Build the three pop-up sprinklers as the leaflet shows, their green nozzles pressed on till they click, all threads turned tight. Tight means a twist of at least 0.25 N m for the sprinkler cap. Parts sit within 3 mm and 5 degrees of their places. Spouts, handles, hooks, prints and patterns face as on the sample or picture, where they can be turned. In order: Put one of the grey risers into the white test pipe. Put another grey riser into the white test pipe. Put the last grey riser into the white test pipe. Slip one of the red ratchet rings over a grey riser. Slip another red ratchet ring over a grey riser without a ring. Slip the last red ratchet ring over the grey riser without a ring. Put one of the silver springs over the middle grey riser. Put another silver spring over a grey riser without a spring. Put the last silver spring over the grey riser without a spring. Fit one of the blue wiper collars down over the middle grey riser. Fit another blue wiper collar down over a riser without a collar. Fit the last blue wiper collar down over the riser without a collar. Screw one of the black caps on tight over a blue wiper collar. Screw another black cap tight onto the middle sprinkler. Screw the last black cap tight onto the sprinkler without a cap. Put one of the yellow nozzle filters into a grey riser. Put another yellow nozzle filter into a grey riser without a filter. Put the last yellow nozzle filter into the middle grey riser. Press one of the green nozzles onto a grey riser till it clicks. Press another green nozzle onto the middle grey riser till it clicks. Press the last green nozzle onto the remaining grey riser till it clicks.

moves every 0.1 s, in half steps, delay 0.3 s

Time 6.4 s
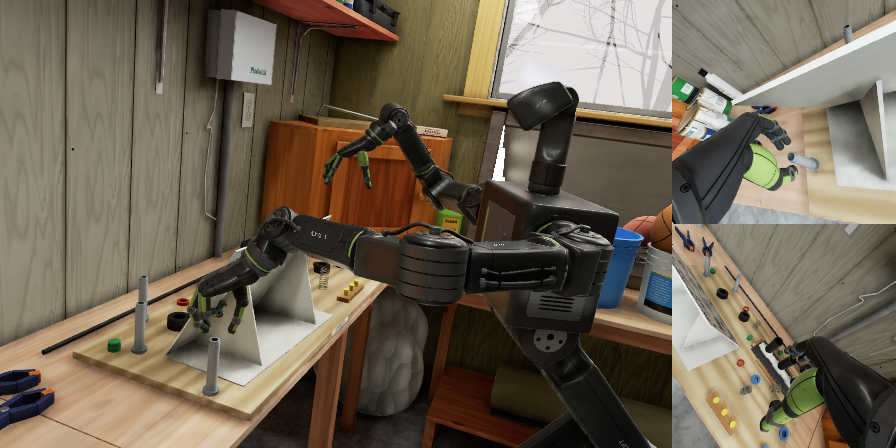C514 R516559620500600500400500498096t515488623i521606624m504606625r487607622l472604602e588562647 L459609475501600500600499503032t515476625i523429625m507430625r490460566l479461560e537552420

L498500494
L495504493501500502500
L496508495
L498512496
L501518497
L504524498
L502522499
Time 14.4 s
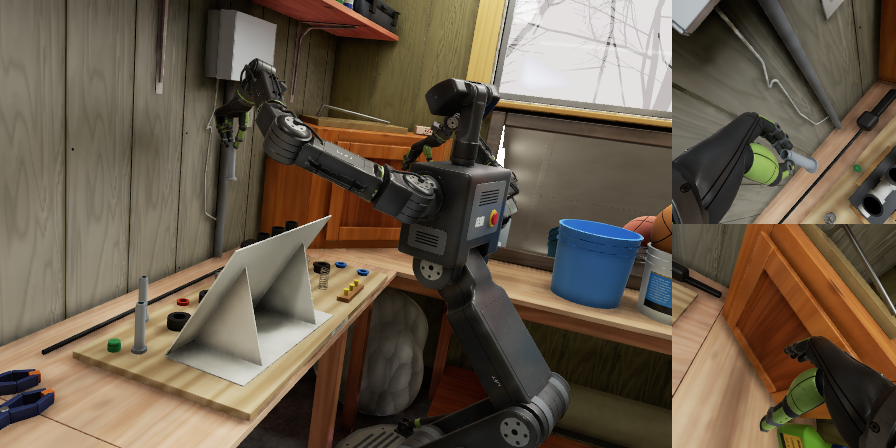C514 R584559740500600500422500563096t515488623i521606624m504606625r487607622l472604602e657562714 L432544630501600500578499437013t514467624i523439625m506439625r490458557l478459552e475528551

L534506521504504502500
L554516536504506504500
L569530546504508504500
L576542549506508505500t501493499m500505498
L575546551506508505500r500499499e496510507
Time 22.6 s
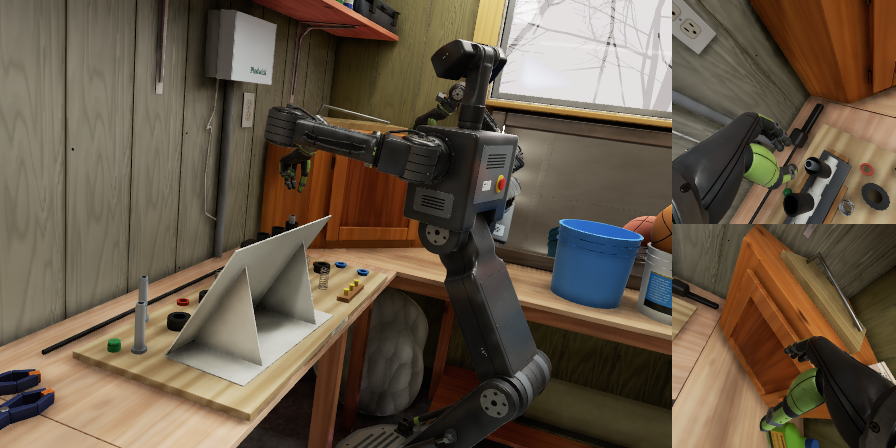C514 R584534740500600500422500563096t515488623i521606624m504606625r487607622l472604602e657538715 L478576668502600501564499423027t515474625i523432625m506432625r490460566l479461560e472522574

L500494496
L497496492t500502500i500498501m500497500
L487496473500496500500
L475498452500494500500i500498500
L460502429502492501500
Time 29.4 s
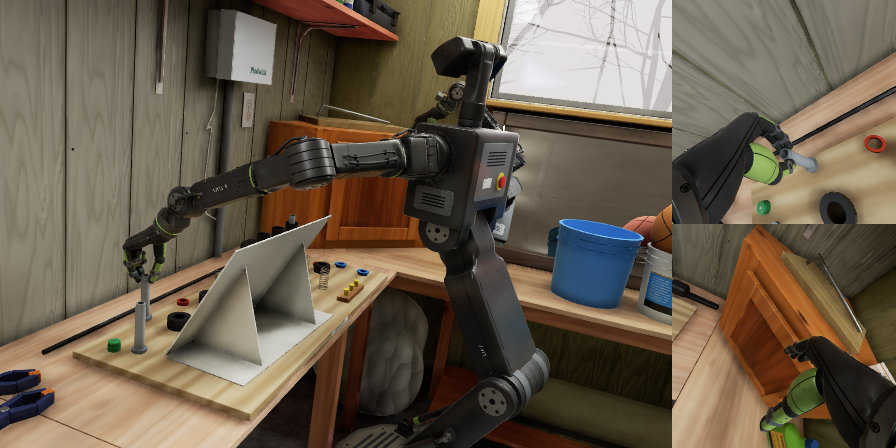C514 R584534740500600500422500563096t515488623i521606624m504606625r487607622l472604602e657537714 L405614541501600500596499472012t515467624i523439625m506439626r490458556l478458551e491534507

L554448576503508504500
L553450578504510502500
L555452579504510502500
L555454579503510504500
L555454579503508504500
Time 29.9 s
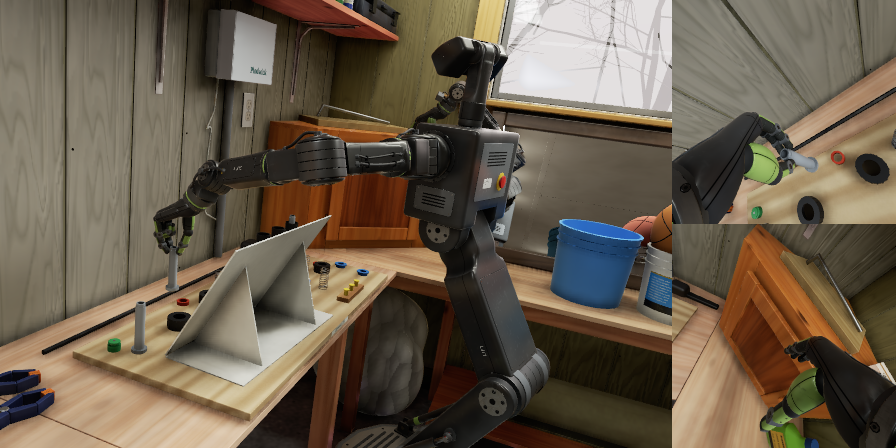C514 R584534740500600500422500563096t515488623i521606624m504606625r487607622l472604602e657537714 L416600558498600501594502466012t515467624i523439625m506439626r490458556l478458551e496531502

L555454579503508504500
L555456579501510503500
L555458579502510501500
L556458581504510502500
L556460581503508504500e467496535
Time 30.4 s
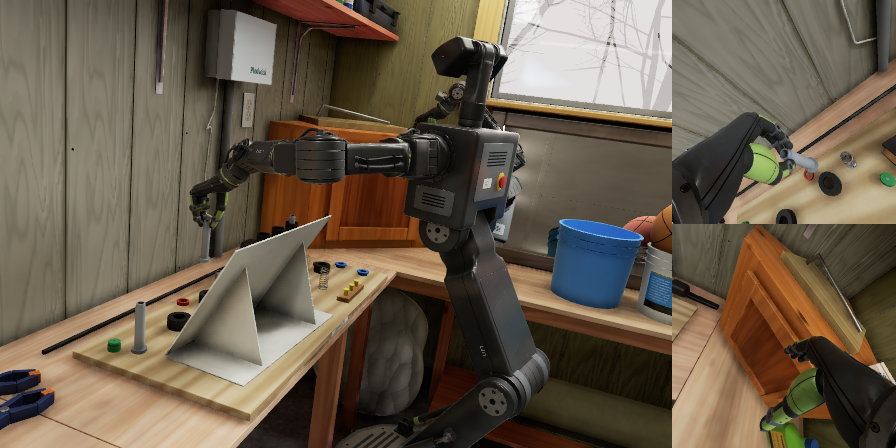C514 R584534740500600500422500563096t515488623i521606624m504606625r487607622l472604602e657537714 L431588580495600504591506458012t515467624i523439625m506439626r490458556l478458551e495531503

L556462580503508504500e463492544
L557464582503510504500e460492549
L557468582501510503500e458494557
L557468582501510503500e461490565
L559470583503508504500e462488573
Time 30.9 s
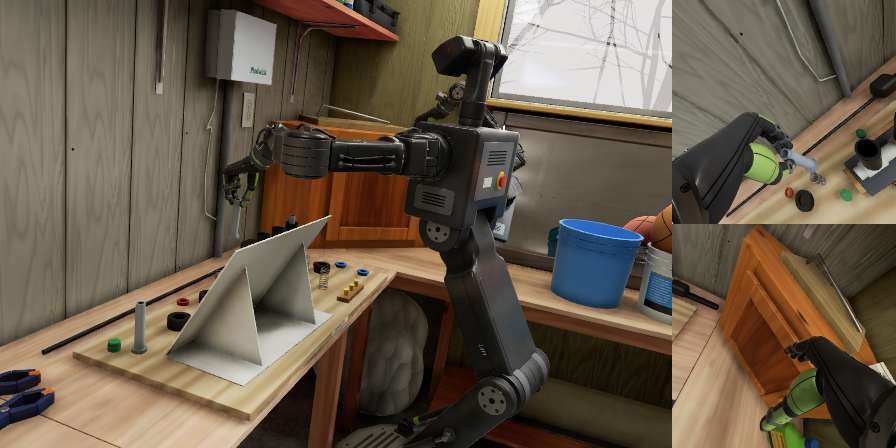C514 R584534740500600501422499563096t515488623i521606624m504606625r487607622l472604602e658537714 L446577602492599507586510451012t515467624i523439625m506439626r490458556l478458551e487530512

L559476583503508504500
L559484583502510505500
L559496583502510505500
L556514577503508504500
L539532555501506503500
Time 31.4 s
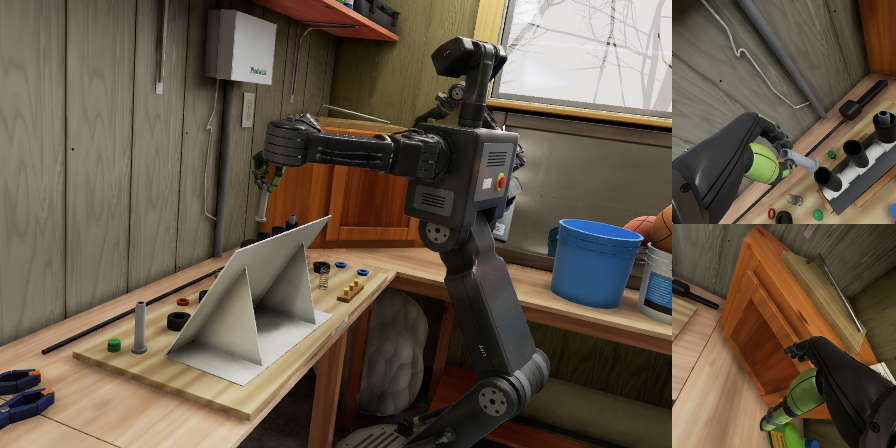C514 R584534740500600500422500563096t515488623i521606624m504606625r487607622l472604602e658537714 L461570625490599509582513444012t515467624i523439625m506439626r490458556l478458551e476528530

L522544531502506501500e495516538
L507530508
L501508498
L500498496
hold
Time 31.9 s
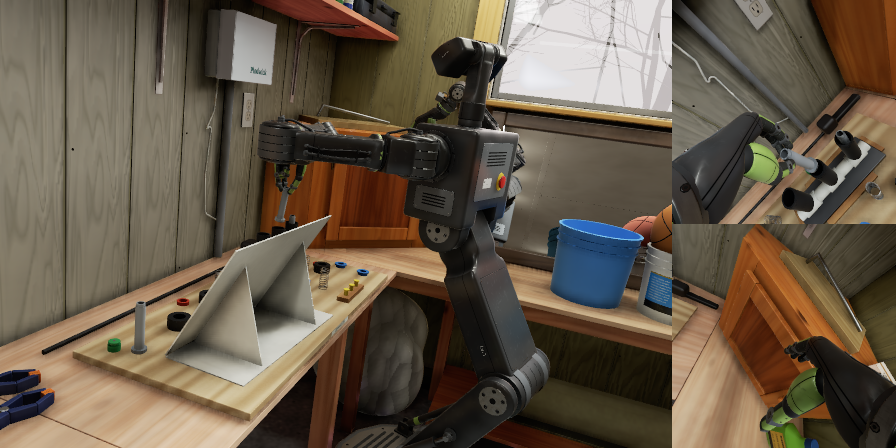C514 R584534741500600500422500563096t515488623i521606624m504606625r487607622l472604602e658537714 L473575643487599510577516438012t515467624i523439625m506439626r490458556l478458551e471530550

hold
hold
L497498496
L498498495499500502500
L498498495
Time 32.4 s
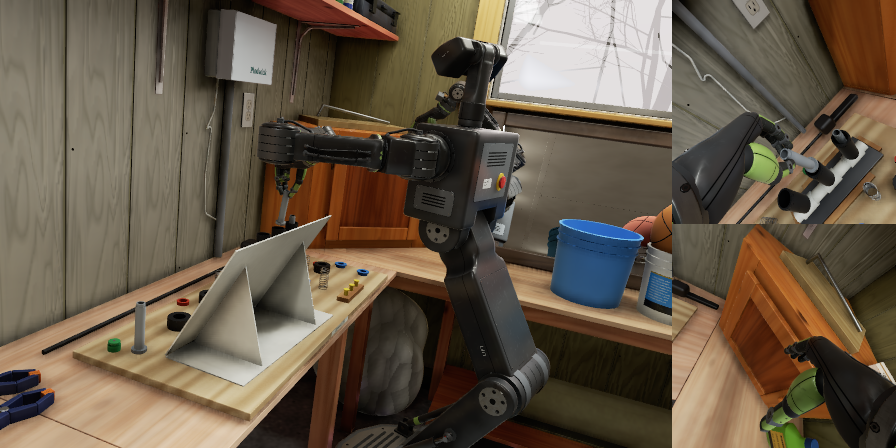C514 R584534740500600500422500563096t515488623i521606624m504606625r487607622l472604602e658537714 L473577644487599511577517438012t515467624i523439625m506439626r490458556l478458551e471531550

hold
hold
L502500496502500501500
L504504493504498504500
L502508492504498506500
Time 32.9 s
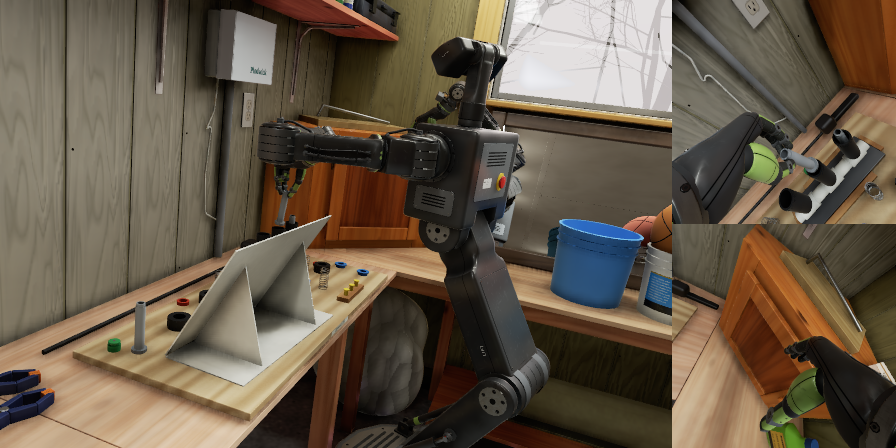C514 R584534740500600500422500563096t515488623i521606624m504606625r487607622l472604602e658537714 L473577643487599511576517438012t515467624i523439625m506439626r490458556l478458551e471531550

L501510494
L502510496
L502506496
L502502496
L504500496
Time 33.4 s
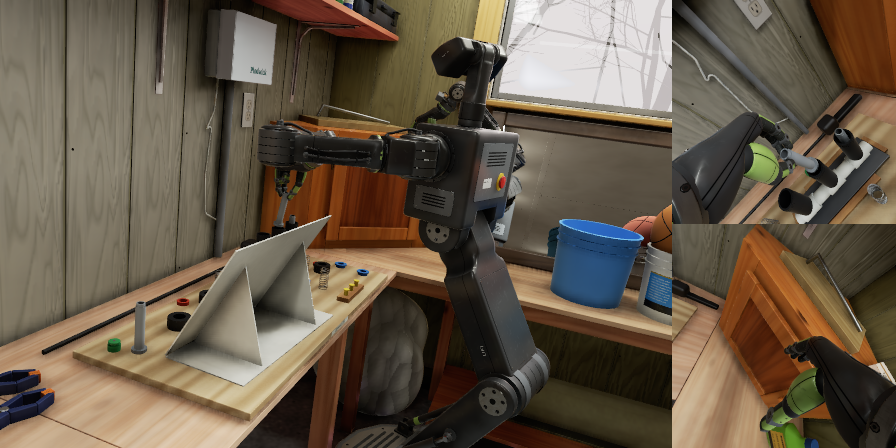C514 R584534740500600500422500563096t515488623i521606624m504606625r487607622l472604602e658537714 L473578643483598512576521439012t515467624i523439625m506439626r490458556l478458551e471532549

L505500494
L504502493i500504499m499506497r500499500
L503506495
L500508500498500499500
L496506503497500496500
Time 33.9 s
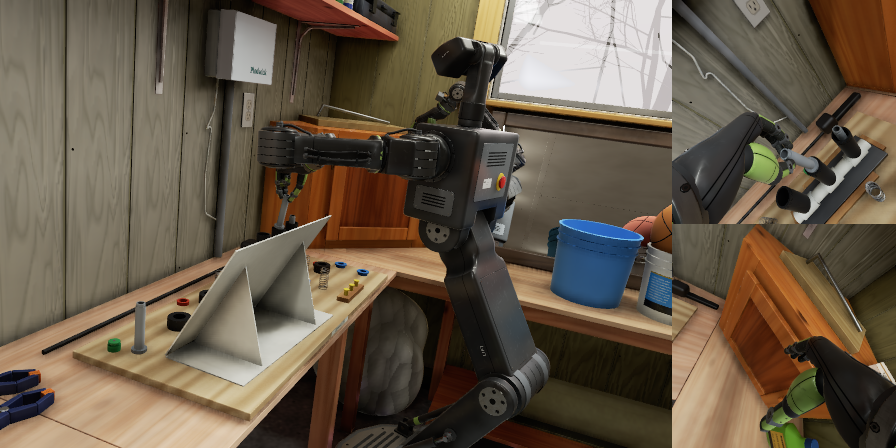C514 R584534740500600500422500563096t515488623i521606624m504606625r487607622l472604602e658537714 L473580642483598512576521439012t515467624i523439625m506439626r490458556l478458551e471533549

L495506502497500496500
L496504500499500497500
hold
hold
L493504501496500494500
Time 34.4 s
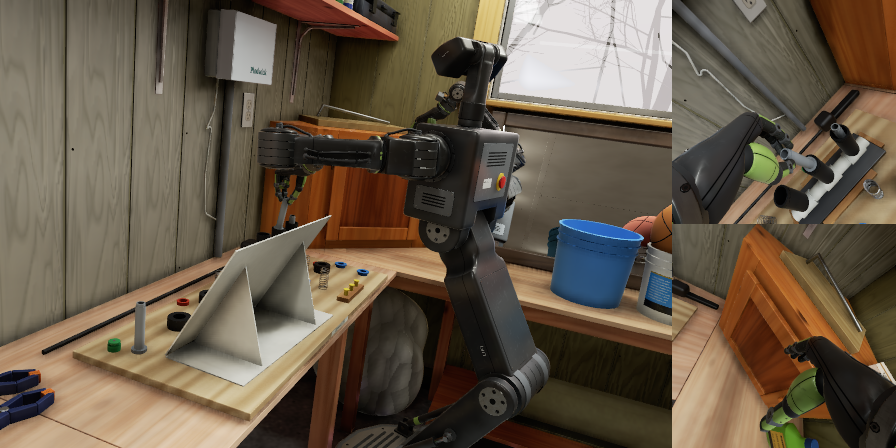C514 R584534740500600500422500563096t515488623i521606624m504606625r487607622l472604602e658537714 L473582643485598511577518438012t515467624i524439625m506440625r490457556l478458551e471534550

L487514507490500488500
L483526512486500484500
L484536514486500484500
L489546508492500489500e499508520
L497550501
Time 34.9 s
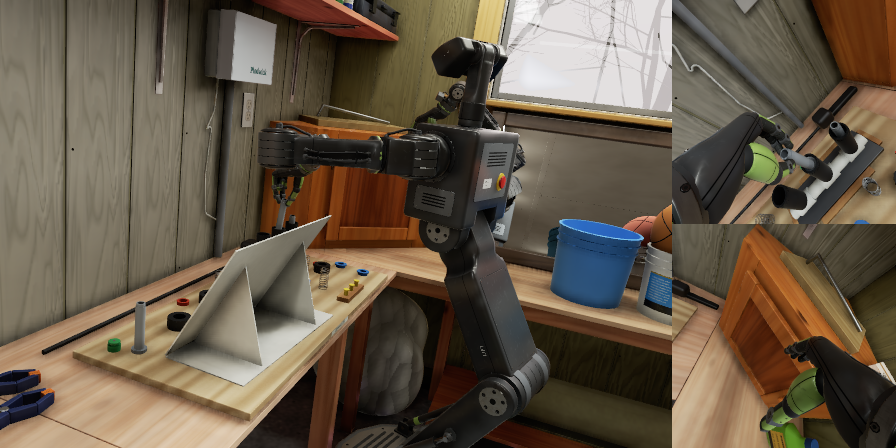C514 R584534740500600500422500563096t515488623i521606624m504606625r487607622l472604602e658537714 L472584643490599507577512438012t515467624i524439625m506440625r490457556l478458551e471534551

L500544496
L501536494
L500526496
L501516498t501493498m500504498
L501506498t500498500i500501500m500501500
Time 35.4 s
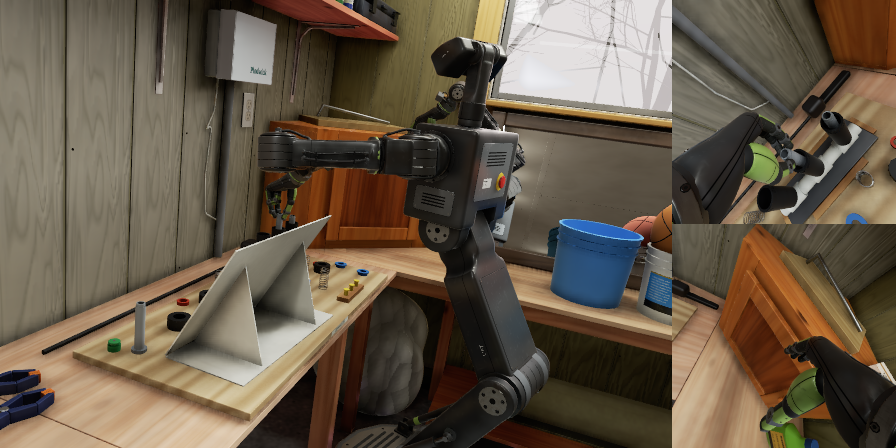C514 R584534740500600500422500563096t515488623i521606624m504606625r487607622l472604602e658537714 L470596645498600500578501437012t515467624i524439625m506440625r490457556l478458551e471537555

Lt500501500i500499500m500499500
Lt500503500i500497500m500497500
Lt500505500i500495500m500495500
Lt500507500i500494500m500493500r500502503l501502502
Lt500505500m500495500r500501503l501503503
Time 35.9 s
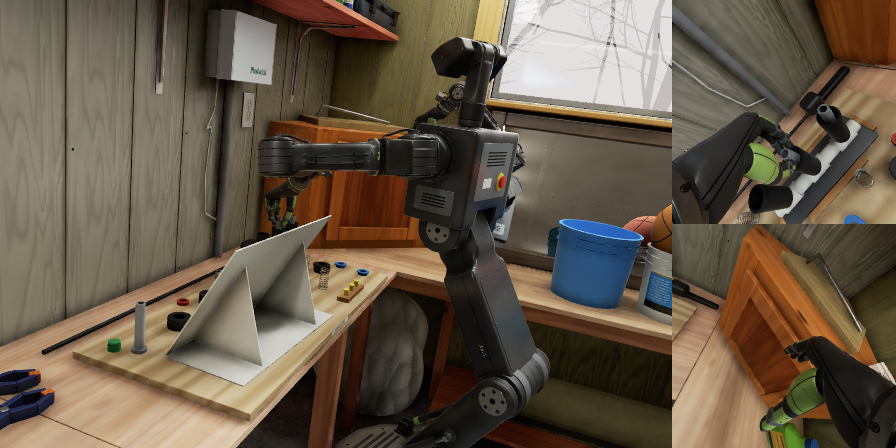C514 R584534740500600500422500563096t515488623i521606624m504606625r487607622l472604602e658537714 L470601645498600500578502437014t515468625i524439626m506439625r490457556l478458551e471540555

Lt500502500r500502506l500501504
Li499500500l500501503
Lm501500500
Lr500500502l500500502
Lr500500502l500500502
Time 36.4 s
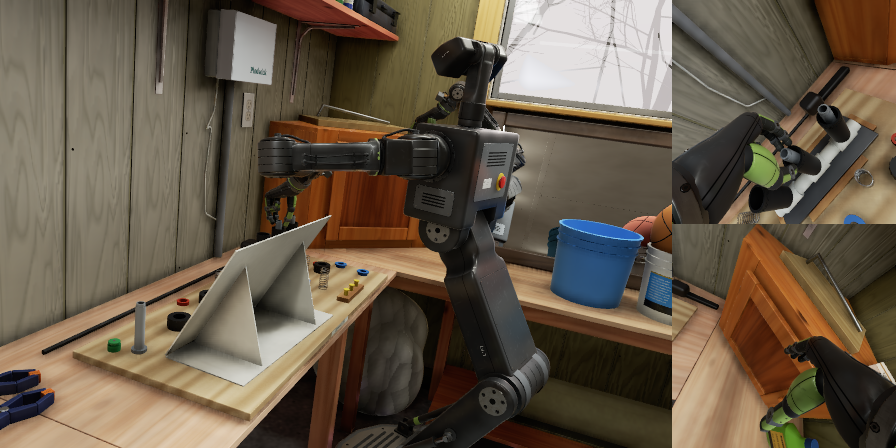C514 R584534740500600500422500563096t515488623i521606624m504606625r487607622l472604602e658537714 L470600645498600500578502437028t515474625i524432625m506432625r490459560l479461554e471540555

Lr500500502
L500496496t500502500i500497500m500498500r500500502l501500502
L497478487500498500500
L492462471t500502500r500500501l501500502
L478470440500494500500l500500501
L466486412500490500500
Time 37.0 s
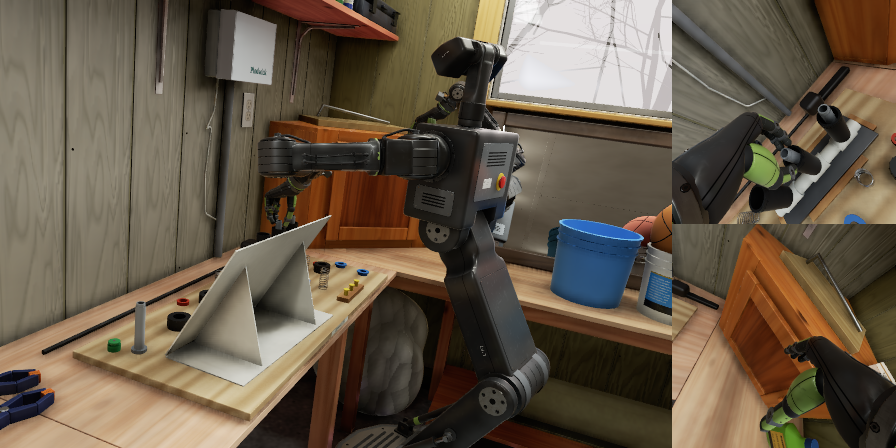C514 R584534740500600500422500563096t515488623i521606624m504606625r487607622l472604602e658537714 L470600645498600500578502438029t515475625i523431625m507431625r490459565l479461558e471539555

L460498395501486498500e521486403
L459502395501488498500
L458504396500488500500
L460506397500488500500
L461506398500488500500
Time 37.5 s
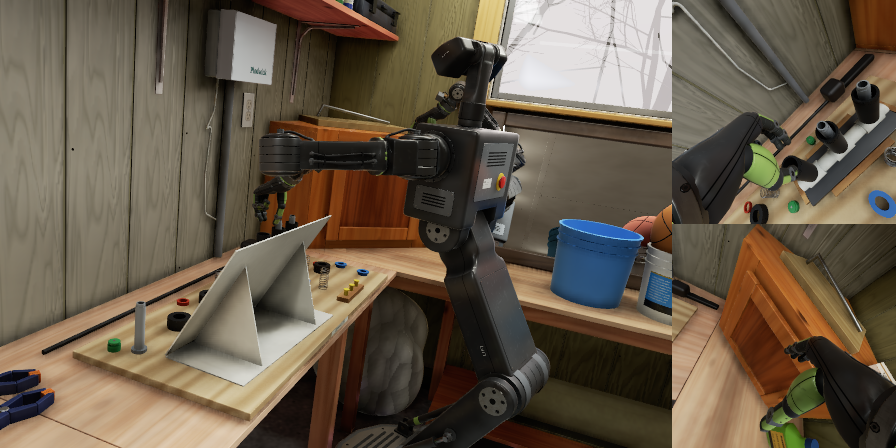C514 R584534740500600500422500563096t515488623i521606624m504606625r487607622l472604602e658537714 L462595625499600501583502445032t515476625i523429625m507430625r490459566l479461559e474536538

L460506395500488500500
L460506395500486500500
L460506397498486499500
L461506398499488497500
L461508398501488498500
